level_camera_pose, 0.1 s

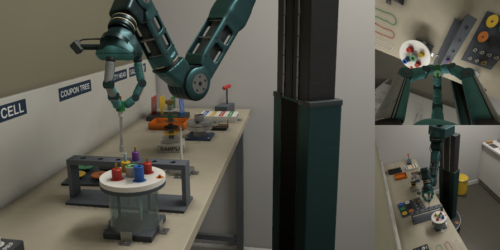R -155 165 959, -4 100 -8, 33 9 94, 13, tips 0 -15 151, 13 7 151, -13 7 151. Base. Camera 423, -1 23 97, 100 3 0
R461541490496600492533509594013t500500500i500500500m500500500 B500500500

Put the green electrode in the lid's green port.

R467540477502600494522505598000t500520489i474485481m526485482
